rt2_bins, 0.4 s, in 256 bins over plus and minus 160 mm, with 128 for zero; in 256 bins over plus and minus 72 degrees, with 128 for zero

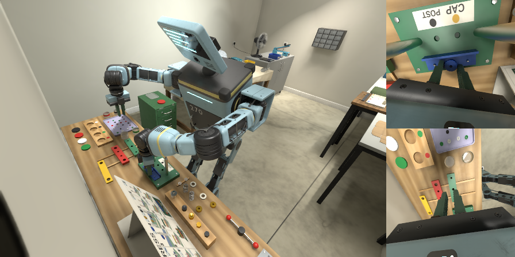R 416 -342 221, -1 -1 -100, -99 10 1, 15. L 470 -31 45, -1 -1 -100, 46 89 -1, 33. Base. Camera 804 539 761, -62 -54 -58, -68 73 5

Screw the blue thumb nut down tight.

0 128 128 128 128 128 128 220 129 131 128 131 128 210 178 128 128 128
